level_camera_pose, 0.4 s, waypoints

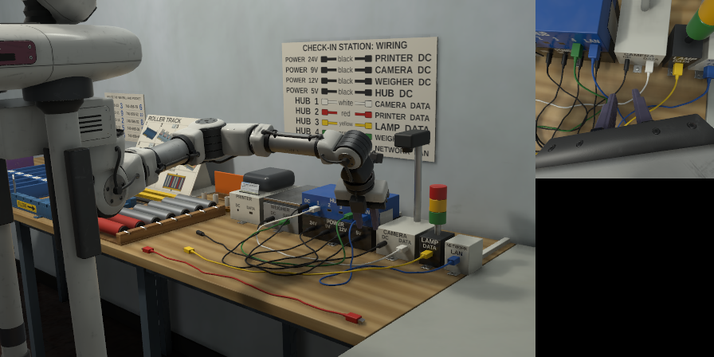R 218 412 1379, 21 86 47, 91 0 -41, 27. Base. Camera 523, -1 21 98, 100 4 0
R554603595521586547591500459027 B500500500

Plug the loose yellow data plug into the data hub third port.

R518602607498586551600501502027
